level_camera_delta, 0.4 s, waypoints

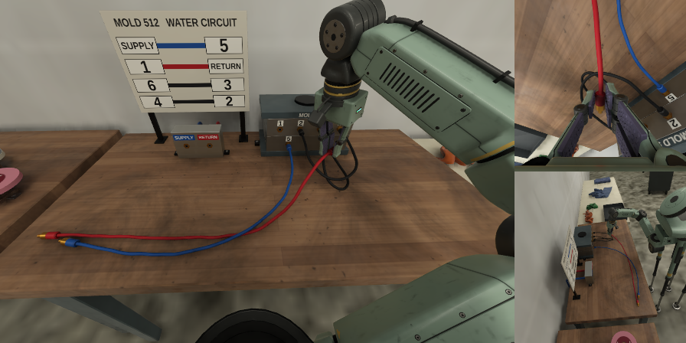R 188 254 394, 18 97 15, -65 0 76, 16. Base. Head -2 40. Camera 417, 0 64 76, 100 0 0

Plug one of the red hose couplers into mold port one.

R446497555499448500484
